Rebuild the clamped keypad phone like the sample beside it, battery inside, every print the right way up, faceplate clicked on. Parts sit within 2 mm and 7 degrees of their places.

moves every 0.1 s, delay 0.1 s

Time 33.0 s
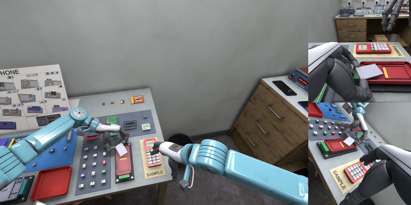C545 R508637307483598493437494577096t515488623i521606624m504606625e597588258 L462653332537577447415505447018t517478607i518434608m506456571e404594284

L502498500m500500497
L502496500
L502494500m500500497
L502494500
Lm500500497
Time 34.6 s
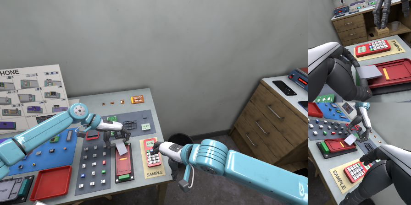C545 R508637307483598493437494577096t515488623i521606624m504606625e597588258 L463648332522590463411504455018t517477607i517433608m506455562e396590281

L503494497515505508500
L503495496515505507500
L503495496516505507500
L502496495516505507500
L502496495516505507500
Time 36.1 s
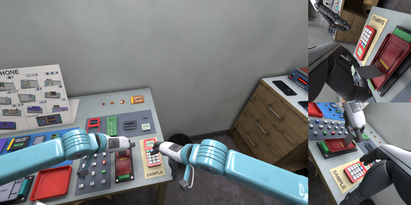C545 R508637307483598493437494577096t515488623i521606624m504606625e597588258 L466643327490587548402498483018t517477607i517433608m506455562e386587267

L500501497508502502500t499498499i501506497
hold
hold
L500501499503501501500
L500502498505501501500
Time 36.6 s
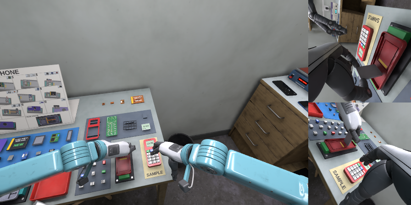C545 R508637307483598493437494577096t515488623i521606624m504606625e597588258 L466643326490580558401498486018t517477607i517433608m506455562e386589262

L500503498504501501500
L500503500
hold
hold
hold
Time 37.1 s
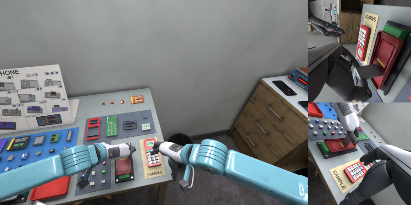C545 R508637307483598493437494577096t515488623i521606624m504606625e597588258 L466644326489577563401497487018t516477607i517433608m506455562e386590260

Lt500499499i501504498
Li500502500
Lt500501500i500499500
hold
Lt500502500i500498499
Lt500503500i500498500
Lt498506500i499493500m500500502
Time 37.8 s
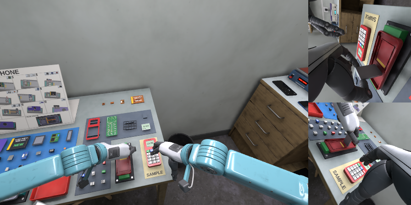C545 R508637307483598493437494577096t515488623i521606624m504606625e597588258 L466644326489577563401497487021t516479607i517431607m506455562e386590260

Lt499505500m500501506
Lt500501500m500502507
Lm500501507
Lm500500506
hold
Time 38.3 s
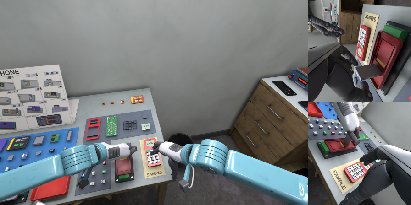C545 R508637307483598493437494577096t515488623i521606624m504606625e597588258 L466644326489577563401497487027t516483607i516424608m506457571e386590260

hold
hold
L500500500499500500500m500500501
L500500500494499499500
L500501500489499498500
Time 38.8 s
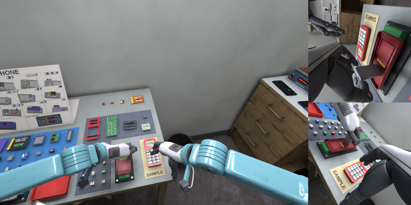C545 R508637307483598493437494577096t515488623i521606624m504606625e597588258 L466644326489578561401497487027t516482607i516424608m506457574e386590260

L499502501484499498500
L499502501481500497500
L500502501480500497500
L500503501481499497500
L499503501480499497500
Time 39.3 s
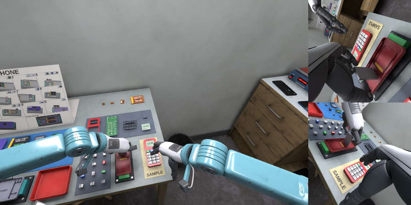C545 R508637307483598493437494577096t515488623i521606624m504606625e597588258 L466645325492593535401497486027t516482607i516424608m506457574e385584271

L499502501480499497500
L500502501480499496500
L501502500480499496500
L500502500480499496500
L500502500480499497500
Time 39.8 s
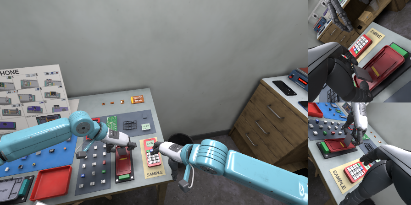C545 R508637307483598493437494577096t515488623i521606624m504606625e597588258 L466647324498600500401498485027t516482607i516424608m506457574e388582279

L500503501481499497500
L500503501481499497500
L500502500481500496500
L500502501481500496500
L500503501480499497500
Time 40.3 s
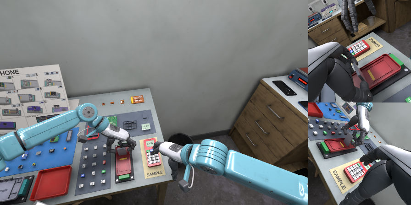C545 R508637307483598493437494577096t515488623i521606624m504606625e597588258 L466648323505594465401499485027t516482607i516424608m506457574e396586285

L500503501480499497500
L500503500481499497500
L500503500482499497500
L500503500483499497500
L500503501486500497500
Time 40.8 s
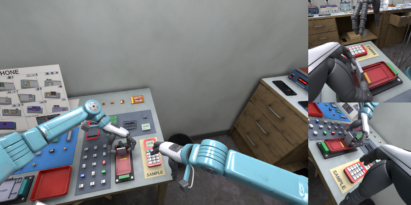C545 R508637307483598493437494577096t515488623i521606624m504606625e597588258 L467649322512573433401500483027t516482607i516424608m506457574e410590293

L500502501492500499500
L500501500497500500500
hold
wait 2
Lt501495500i500505500
hold
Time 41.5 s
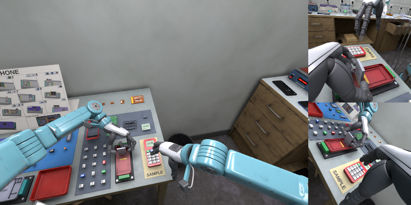C545 R508637307483598493437494577096t515488623i521606624m504606625e597588258 L467649322512568428401500483027t516482607i516424608m506457574e414591295

Li501505500
Li500505500
Lt500499500i501505500
Lt500501500i500501500
Lt499501499i500501499m500500499
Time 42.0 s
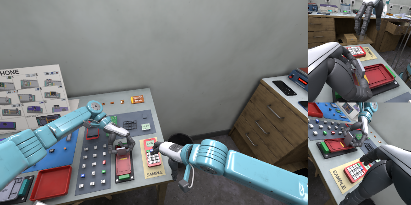C545 R508637307483598493437494577096t515488623i521606624m504606625e597588258 L467649322512568428401500483019t517478607i517432608m506457574e414591295

Lt500498498i501503498m500500497
Lt500496498i501504498
Lm500500497
Lt500495500i500506499m500500497
Lm500500497
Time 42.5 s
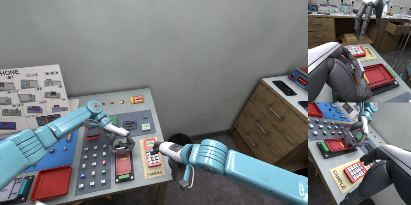C545 R508637307483598493437494577096t515488623i521606624m504606625e597588258 L467649322512568428401500483017t517477606i518432607m506457571e414591295

Li501507498m500500497
Lt501495498m500500497
L500499500
L500496500m500500497
L500493500
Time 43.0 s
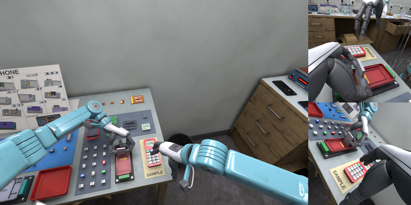C545 R508637307483598493437494577096t515488623i521606624m504606625e597588258 L467649322512568428401500483017t517476606i517432608m506457567e413591295

L500491500
L499492500t499496499m500499498
hold
hold
hold
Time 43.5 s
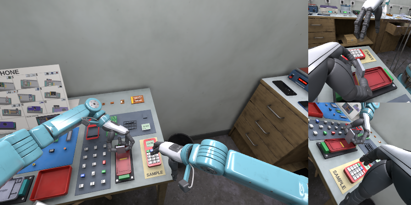C545 R508637307483598493437494577096t515488623i521606624m504606625e597588258 L466646322512568428401500483017t517476607i517432608m506456563e411590294

L502497503505501501500
L504494508511501502500
L506494516515502502500
L508496522517502502500
L510497526519502502500
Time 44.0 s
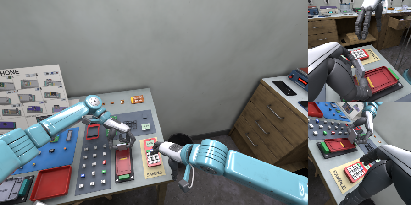C545 R508637307483598493437494577096t515488623i521606624m504606625e597588258 L468644326510577437401500485017t517476607i517432608m506456563e409589295

L511498526519502503500
L510500526519503503500
L510501526519503502500
L510502526518502501500
L510502526519502501500
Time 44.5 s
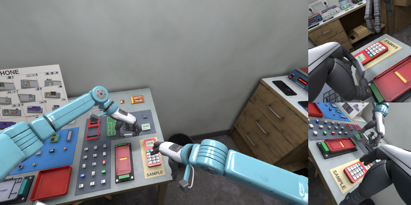C545 R508637307483598493437494577096t515488623i521606624m504606625e597588258 L473645341503594466401500489017t517476607i517432608m506456563e412587298

L510502526519502502500
L510503525519502502500
L510504525519502501500
L509504526519503501500
L510505526519503501500
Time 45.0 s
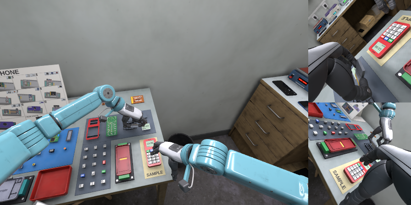C545 R508637307483598493437494577096t515488623i521606624m504606625e597588258 L478646356500600500400500493017t517476607i517432608m506456563e415587299

L510506525519502501500e507501502
L509507524519502501500e507502501
L509507525519502500500e509505500
L509509524518502500500
L509510524519502500500
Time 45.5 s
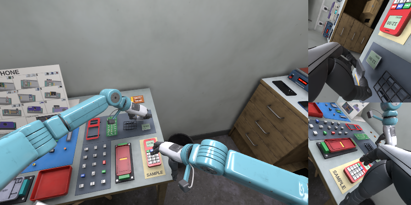C545 R508637307483598493437494577096t515488623i521606624m504606625e597588258 L483650371499594533400500498017t517476607i517432608m506456563e420589300

L509513522519503500500
L508515519519503500500
L505513512517502500500
L501509504514501499500
L500504501508501499500
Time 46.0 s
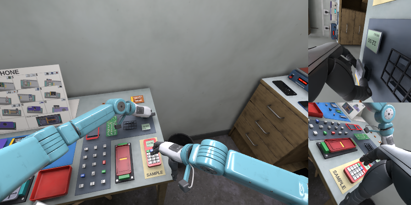C545 R508637307483598493437494577096t515488623i521606624m504606625e597588258 L487655382501579562400500503017t517476607i517432608m506456563e426593298

L499501500503500500500
hold
hold
hold
L500503500499500500500
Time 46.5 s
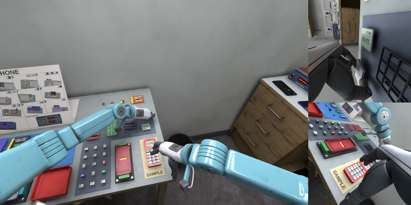C545 R508637307483598493437494577096t515488623i521606624m504606625e597588258 L487656382502574567400500503017t517476607i517432608m506456563e426595297

L501505500
L501504500499501501500
L500502500
L500501500500500500500
L500501500
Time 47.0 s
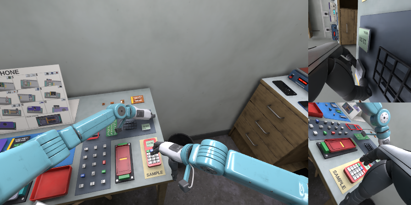C545 R508637307483598493437494577096t515488623i521606624m504606625e597588258 L487658382502575566400499504017t517476607i517432608m506456563e427594297

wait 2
Lt500497499i501506498
Lt500499500i500502500
L500500500t500501500i500499500
Lt500501500i500499500
Lt500502500i500498500
Lt500503500i500498500
Lt499506500i499494499m500500502
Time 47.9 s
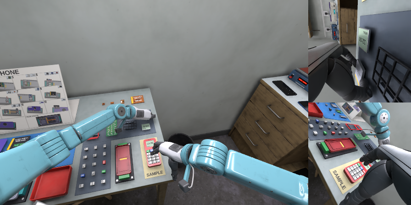C545 R508637307483598493437494577096t515488623i521606624m504606625e597588258 L487658382502575567400500503021t517479607i517429608m506456563e427595297

Lt498510504i498490503m500501506
Lt498507503m500502507
Lm500501507
Lm500500505
L500499500
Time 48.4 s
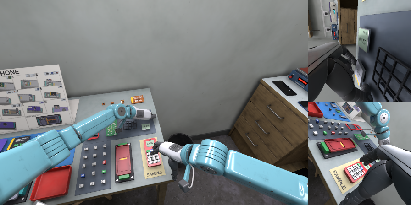C545 R508637307483598493437494577096t515488623i521606624m504606625e597588258 L487658382502575567400500503034t515487610i515419611m506457572e427595297

L500498500m500499502
L500496500
L500493500
L500490500
L499489500499499500500
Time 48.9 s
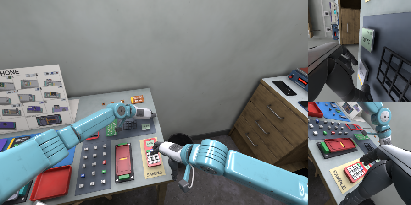C545 R508637307483598493437494577096t515488623i521606624m504606625e597588258 L487656382502575567400500503034t515487610i515419611m506456574e426594297

L500492500497495500500
L501496500495490500500
L501498500494486500500
L500499501493483500500
L500499501492482499500
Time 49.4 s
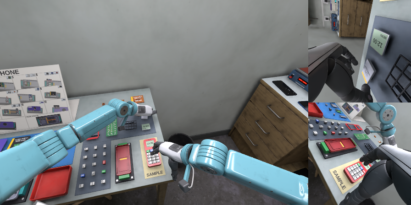C545 R508637307483598493437494577096t515488623i521606624m504606625e597588258 L487653382492579560401499488034t515487610i515419611m506456574e426594297

L500498500492482498500
L500498500492482498500
L500498500493482497500
L500499501493482497500
L500499500493483497500
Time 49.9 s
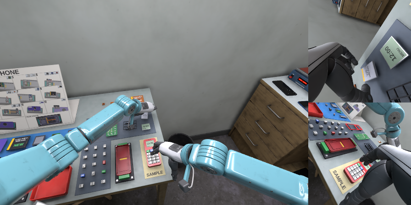C545 R508637307483598493437494577096t515488623i521606624m504606625e597588258 L486652382478587543410499457034t515487610i515419611m506456574e433598295

L500498500493483496500
L500498500494482496500
L500498501494482496500
L501498501494483495500
L500498500495483494500
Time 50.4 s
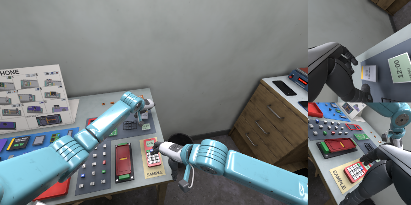C545 R508637307483598493437494577096t515488623i521606624m504606625e597588258 L486652381474593524428498430034t515487610i515419611m506456574e440599295

L499499500495482494500
L500499500495482494500
L500498500496482494500e506498502
L500498500496483493500
L499498500497483493500e503498502
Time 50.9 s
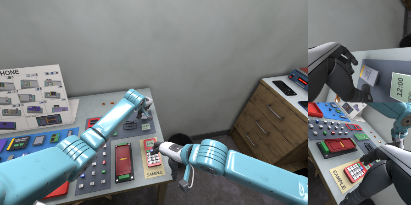C545 R508637307483598493437494577096t515488623i521606624m504606625e597588258 L486651381480598508454498411034t515487610i515419611m506456574e445598295

L500499500497483493500
L500499499497482493500
L500499499498482492500e502501500
L500499499499483493500
L499500500499485494500
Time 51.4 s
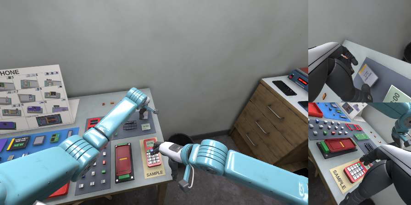C545 R508637307483598493437494577096t515488623i521606624m504606625e597588258 L486650380493600499484498401034t515487610i515419611m506456574e447598295

L500501500499487494500
hold
L500501500500498499500
hold
hold
hold
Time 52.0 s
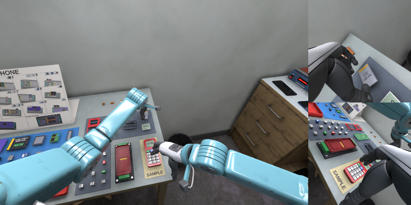C545 R508637307483598493437494577096t515488623i521606624m504606625e597588258 L487651380500600498499498400034t515487610i515419611m506456574e449599294

L501503500t500501502i500499502
L501506501
L500508502i500499501
L500508502
L500508501
L500507500
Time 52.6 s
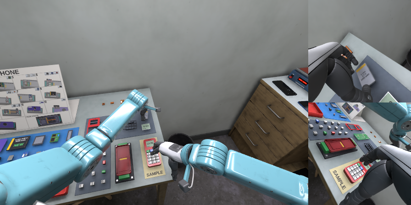C545 R508637307483598493437494577096t515488623i521606624m504606625e597588258 L487654381500600498499498400036t515488612i515418613m506456574e450598295

L500506500
L500505500
L500503500
hold
hold
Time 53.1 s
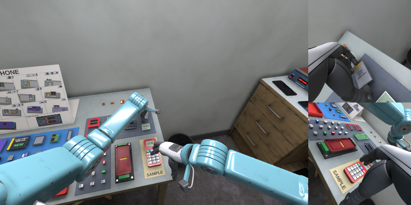C545 R508637307483598493437494577096t515488623i521606624m504606625e597588258 L487657381500600498499498400036t515488612i515418613m506456574e450598295

Lt501497496i501503496
Lt501495495i501505495
Lt501495495
Lt500495498i500504498
Lt499500500i500499500
L500501500t499498500i500503499m500500499
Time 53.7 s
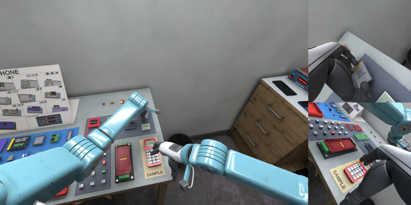C545 R508637307483598493437494577096t515488623i521606624m504606625e597588258 L487656381500600498499498400030t516484607i516422608m506456574e450598295

Lt500496500i500505499m500500497
Lt501495499i501506499
L500500500m500500497
L500497499m500500497
L499492498t500494499m500500497
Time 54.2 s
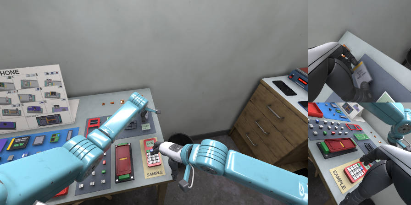C545 R508637307483598493437494577096t515488623i521606624m504606625e597588258 L487656381500600498499498400030t516484608i516422608m506456570e450598295

L497485491m500500497e486505496
L495480482500498500500e476508493
L492481471499497500500m500500497e473513485
L490485462498497500500e477517476
L488489457498497500500m500500497e482519468
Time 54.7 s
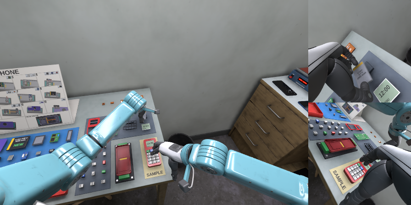C545 R507639305483598493437494577096t515488623i521606624m504606625e595590256 L483649367500600497502497400030t516484608i516422608m506456565e438605286

L487492456499496500500
L487495455499496500500
L487498455499497500500m500499499
L487500455498497500500
L487501455498496500500
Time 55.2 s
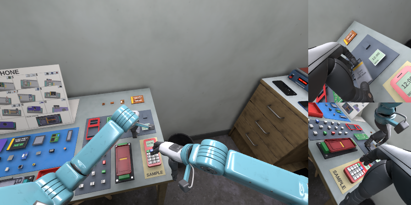C545 R508637307483598493437494577096t515488623i521606624m504606625e597588258 L478645348501600496507496400030t516484608i516422608m506455563e432610274

L487502455498496500500
L487503455499496501500
L487505456499497501500e482501466
L488507457498497500500e481499466
L489509463498497500500
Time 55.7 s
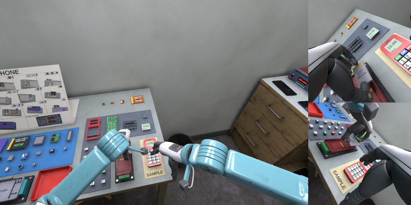C545 R508637307483598493437494577096t515488623i521606624m504606625e597588258 L471646324501600495514495401030t516484608i516422608m506455563e424613255

L492509471499496500500
L495507482499497500500
L498506492499498500500
L499504498
L500502499499499500500
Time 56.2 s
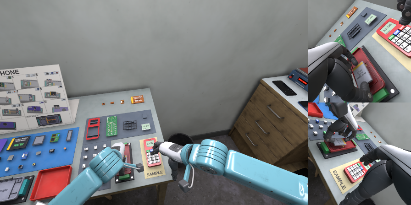C545 R508637307483598493437494577096t515488623i521606624m504606625e597588258 L468650313501600493519493402030t516484608i516422608m506455563e419612243

hold
hold
L500503501502499501500
L500507500504499501500
L500507499
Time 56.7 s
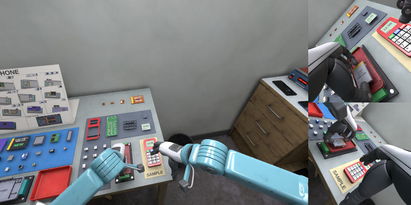C545 R508637307483598493437494577096t515488623i521606624m504606625e597588258 L468651313501600494520494402030t516484608i516422608m506455563e420613243

L500505500502500500500
L501503501
L501501501
L501500501501500499500
L500501500502500497500
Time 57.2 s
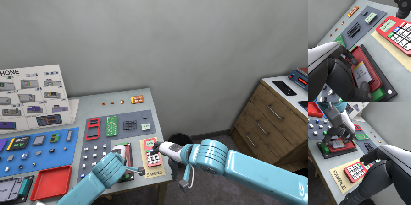C545 R508637307483598493437494577096t515488623i521606624m504606625e597588258 L468653314501600497520497402030t516484608i516422608m506455563e419612241

hold
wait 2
Lt500497499i500503499
Lt500499500i500501500
L499499500t500501502i500499502
L499497500t500502503i500498503
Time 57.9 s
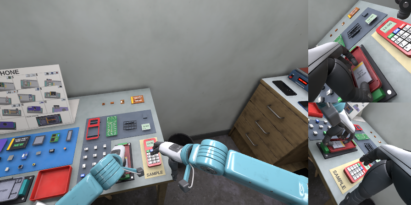C545 R508637307483598493437494577096t515488623i521606624m504606625e597588258 L468653314503600498520498402030t516484608i516422608m506455563e418612240

L500495500t500502502
L500493500m500501505
L500493503i499499500m500502507
L499494507502500501500t499501500m500502507
L498497511503500502500m500500506
